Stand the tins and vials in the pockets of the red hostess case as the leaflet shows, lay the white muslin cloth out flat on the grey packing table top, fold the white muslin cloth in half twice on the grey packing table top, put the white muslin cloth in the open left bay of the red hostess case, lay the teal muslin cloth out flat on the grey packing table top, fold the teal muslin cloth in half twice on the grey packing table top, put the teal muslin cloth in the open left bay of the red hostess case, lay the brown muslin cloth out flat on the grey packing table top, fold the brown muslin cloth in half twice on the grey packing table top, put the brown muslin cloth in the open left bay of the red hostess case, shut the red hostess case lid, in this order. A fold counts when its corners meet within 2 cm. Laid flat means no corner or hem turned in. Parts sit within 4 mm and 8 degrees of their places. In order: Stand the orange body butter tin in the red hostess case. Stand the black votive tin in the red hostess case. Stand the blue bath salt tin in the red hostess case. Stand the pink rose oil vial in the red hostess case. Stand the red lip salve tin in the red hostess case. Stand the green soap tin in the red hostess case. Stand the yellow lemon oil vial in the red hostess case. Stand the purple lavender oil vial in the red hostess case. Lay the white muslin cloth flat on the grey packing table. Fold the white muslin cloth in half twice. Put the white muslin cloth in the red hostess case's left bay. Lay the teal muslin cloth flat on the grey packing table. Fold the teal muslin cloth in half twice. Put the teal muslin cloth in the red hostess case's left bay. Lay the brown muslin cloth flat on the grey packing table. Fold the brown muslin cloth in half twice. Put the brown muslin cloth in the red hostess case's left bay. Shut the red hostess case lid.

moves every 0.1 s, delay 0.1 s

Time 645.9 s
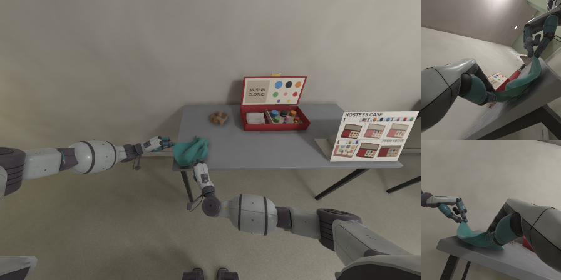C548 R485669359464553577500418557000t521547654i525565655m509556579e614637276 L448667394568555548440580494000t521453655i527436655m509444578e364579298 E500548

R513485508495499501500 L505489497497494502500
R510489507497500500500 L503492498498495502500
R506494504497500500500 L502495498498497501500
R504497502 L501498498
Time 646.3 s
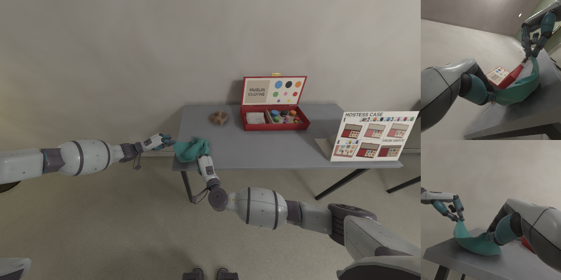C548 R490662362463558572500422563000t521547654i525565655m509556578e620631278 L450662392561560552438577485000t521453655i527436655m509444578e358574292 E500548

hold
hold
hold
hold
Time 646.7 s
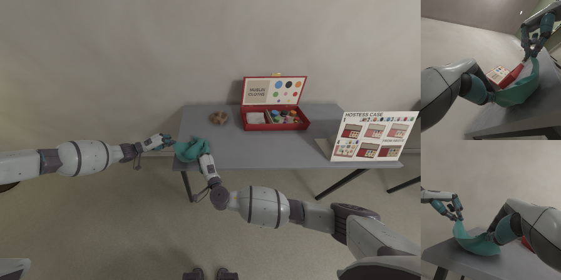C548 R491661362463560571500423564000t521547654i525565655m509556578e621631278 L450661392561560552438577483000t521453655i527436655m509444578e357573291 E500548

hold
R500500500
hold
hold
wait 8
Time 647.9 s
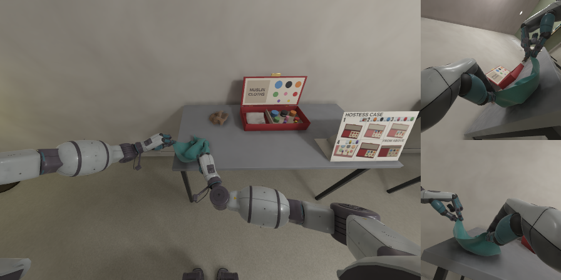C548 R491661362463560571500423564000t521547654i525565655m509556578e621631278 L450661392561560552438577483000t521453655i527436655m509444578e357573291 E500548

hold
hold
hold
hold
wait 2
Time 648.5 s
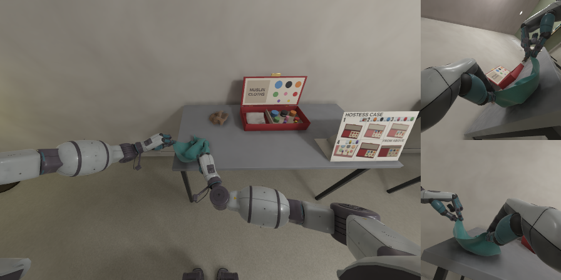C548 R491661362463560571500423564000t521547654i525565655m509556578e621631278 L450661392561560552438577483000t521453655i527436655m509444578e357573291 E500548

hold
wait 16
R504496502499499500500 L501497500499498501500
R508491505498499500500 L503493500497497502500
R513485509496500501500 L506488500496495502500e494489495
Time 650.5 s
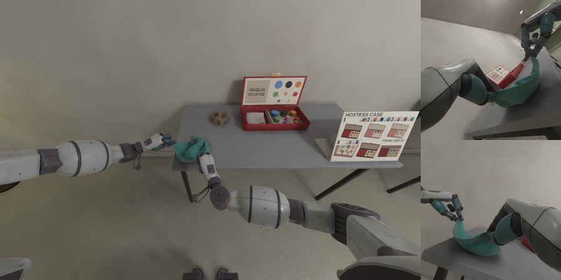C548 R492661362463560571499424565000t521547654i525565655m509556578e622630278 L450661392560561552438576482000t521453655i527436655m509444578e357573291 E500548

R516482512495500501500 L508485500494493503500
R521478516494499500500e520476510 L508482500493492504500
R523476518494499500500e522473512 L510479500491491503500
R523475520494500500500e522472511 L511477501491491502500
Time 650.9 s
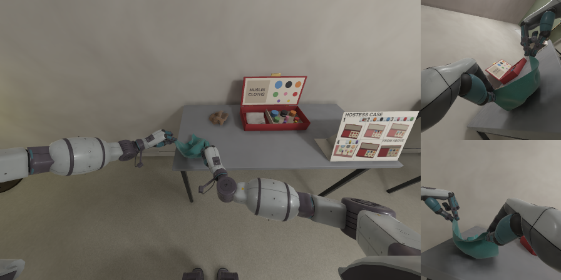C548 R498654368462564566500428570000t521547654i525565655m509556578e629623280 L453655392552568552437571470000t521453655i527436655m509444578e353569288 E500548

R523476520494500500500e520473509 L511477501491491501500
R523474522495499501500e519472509 L511475502491491500500
R521477522495499500500e517473508 L511477501491491498500
R516482518496500500500e512479507 L509481503493493498500e498516487
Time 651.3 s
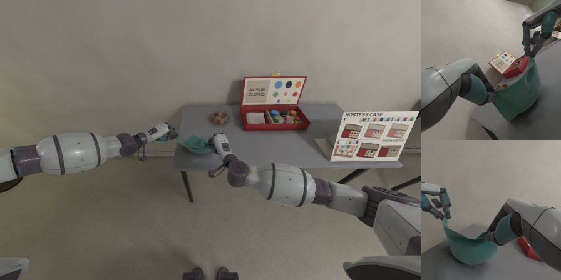C548 R508643376461569561500434575000t521547654i525565655m509556578e638611285 L457646393544576549441565452000t521453655i527436655m509444578e350568282 E500548

R511487513497500500500 L506486504495495498500e500509494
R509491510498500500500 L507489504496497498500e501498504
R509490510499500500500 L507489504497497498500e501485511
R511489512498500500500 L506488506497495498500e502475516
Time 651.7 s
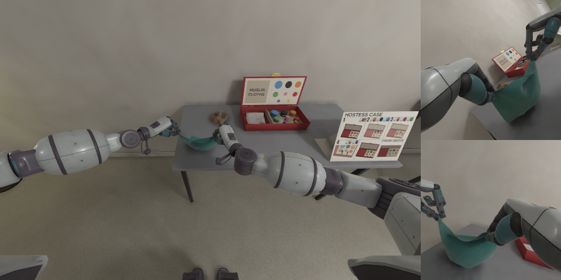C548 R514637383460572557500438578000t521547654i525565655m509556578e642604287 L461639394542579545447561442000t521453655i527436655m509444578e350572280 E500548

R514486516497500500500 L507485509495494497500e504469520
R516483520497500500500 L509482512493493497500e507466523
R518482523496500501500 L511480514492492496500
R520480526496499501500 L512478517492491495500
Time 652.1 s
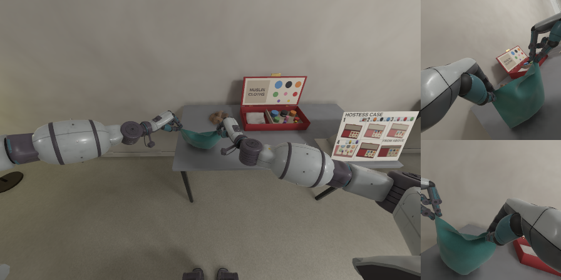C548 R519632389460574555500440580000t521547654i525565655m509556578e645597289 L464633398542580543455559433000t520453655i527436655m509444578e351560288 E500548

R520480527497499500500 L512478518492490495500
R520480527497500500500e508474508 L512478518493489495500
R520480528496500500500 L513478519495489495500
R519480529497500500500 L514479521496489494500e520469526
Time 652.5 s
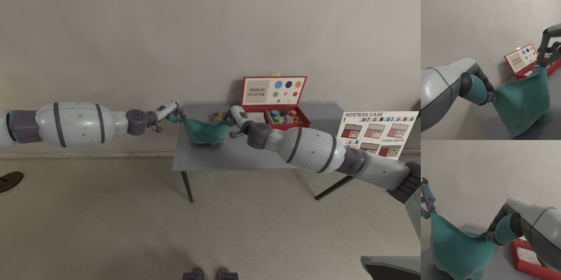C548 R528623400459576551500444583000t521547654i525565655m509556578e648587292 L469624405542582539470554421000t520453655i527436655m509444578e357547298 E500548

R519482529497500500500 L514481522496489494500e528456531
R519482530497500501500 L514481523497489495500e537444534
R517483527498499501500 L513482521498489496500e541443532
R514489521498499500500 L511487518498491497500e543447528
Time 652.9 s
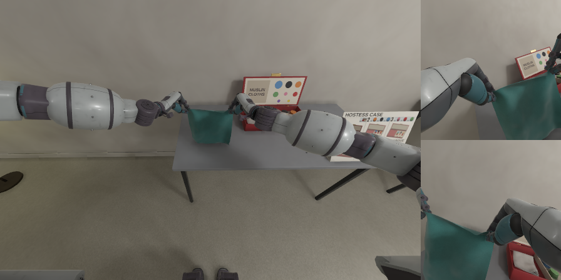C548 R536615413458578547500448585000t521547654i525565655m509556578e650578295 L475615415543580542488551415000t520453655i527436655m509444578e368530310 E500548

R510491516 L508491513499493497500e539456522
R506490512 L504491510500495498500e532465515
R502497505499501500500 L502497504500497500500e521480510
L501499502e509491504
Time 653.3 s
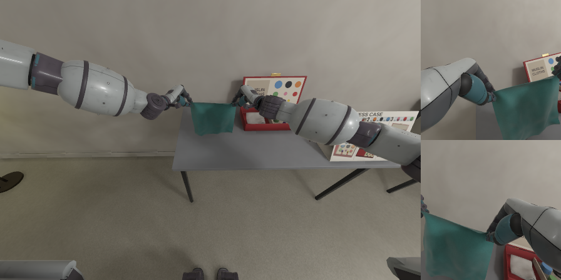C548 R540611421458578546499449586000t521547654i525565655m509556578e650573298 L477611421543578545499550413000t520453655i527436655m509444578e383512319 E500548

hold
R500499500 L500499500
hold
hold
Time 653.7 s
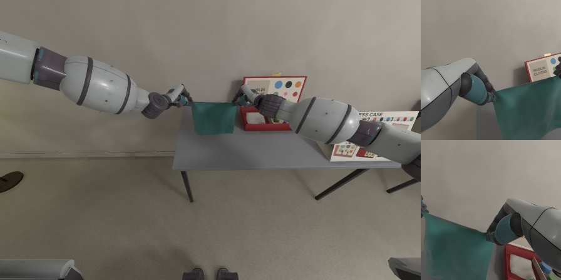C548 R540611421458579545500450587000t521547654i525565655m509556578e650572298 L478610422542578546500550414000t520453655i527436655m509444578e385510320 E500548

hold
hold
hold
hold
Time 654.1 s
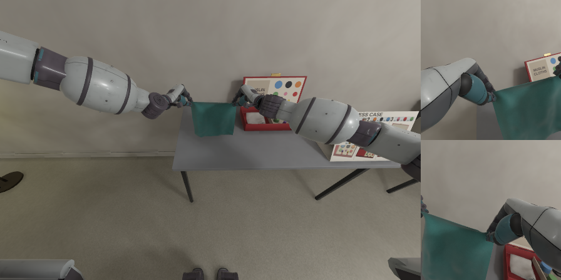C548 R540611421458579545500450587000t521547654i525565655m509556578e650572298 L478610422542578546500550414000t520453655i527436655m509444578e385510320 E500548

hold
hold
hold
hold
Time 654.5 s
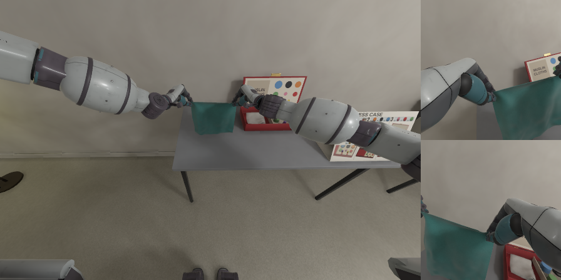C548 R540611421458579545500450587000t521547654i525565655m509556578e650572298 L478610422542578546500550414000t520453655i527436655m509444578e385510320 E500548

hold
hold
hold
hold
